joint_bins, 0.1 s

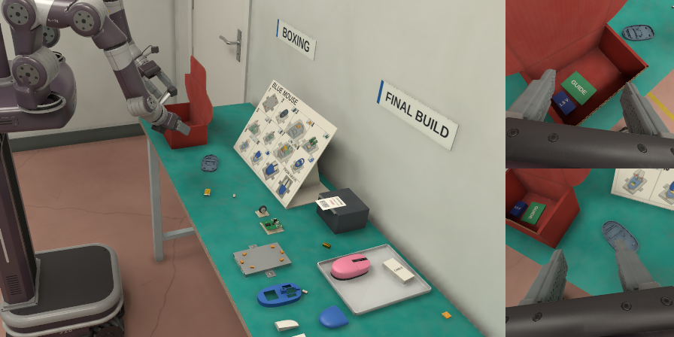R joints 18 0 80 80 103 43 26, 461 -161 968, 57 51 -64, 66 -75 -1, 60. L joints 15 17 55 99 116 45 12, 469 154 970, 58 -51 -64, -66 -75 0, 82. Torso joints 782. Base. Camera 203 -1587 1698, 30 80 -52, 95 -31 6

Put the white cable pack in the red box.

127 126 128 129 129 127 128 164 129 128 128 128 128 128 128 223 128 133 106 120
